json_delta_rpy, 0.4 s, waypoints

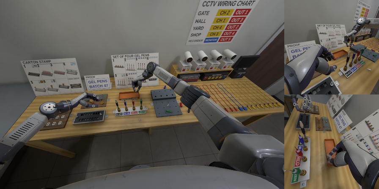R 650 -25 113, -31 15 -94, 51 86 -4, 1, tips 15 35 125, 16 59 126, 6 44 72, -10 40 64, -21 39 57. L 532 241 154, 3 -73 -68, -92 25 -30, 24, tips 15 -27 124, 21 -66 126, 4 -66 126, -12 -67 122, -27 -69 109. Base. Head -7 49. Camera 128 -9 655, 66 -8 -75, -12 -99 0

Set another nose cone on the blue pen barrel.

{"right": {"position": {"x": -55.7, "y": 46.0, "z": 32.7}, "rotation": {"roll": 13.0, "pitch": 26.2, "yaw": 1.4}, "grip": 0.00, "thumb": {"thumb_x": 0.1, "thumb_y": 3.3, "thumb_z": -0.8}, "index": {"index_x": 0.7, "index_y": -5.1, "index_z": -1.0}, "middle": {"middle_x": 0.0, "middle_y": -0.1, "middle_z": -0.2}, "ring": {"ring_x": -0.1, "ring_y": 0.1, "ring_z": 0.5}, "little": {"little_x": 0.2, "little_y": 0.0, "little_z": -0.2}}, "left": {"position": {"x": 0.0, "y": 0.1, "z": -0.1}, "thumb": {"thumb_x": 0.1, "thumb_y": 0.3, "thumb_z": 0.1}, "index": {"index_x": 0.5, "index_y": -0.2, "index_z": -0.1}, "middle": {"middle_x": 0.0, "middle_y": 0.4, "middle_z": -0.2}, "ring": {"ring_x": 0.0, "ring_y": -0.4, "ring_z": 0.0}, "little": {"little_x": 0.1, "little_y": 0.3, "little_z": 0.0}}, "base": {"forward": 0.0, "left": -0.2, "turn_left": 0.0}}
